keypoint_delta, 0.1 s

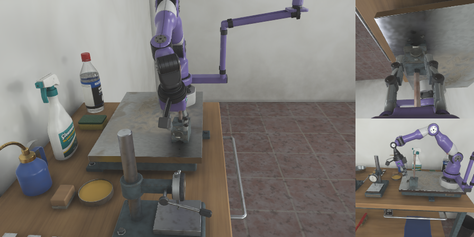R -16 386 688, 6 94 34, -99 0 17, 31. Camera 537, -2 47 88, 100 4 0

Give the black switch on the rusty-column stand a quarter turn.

R500499500496501501505500499
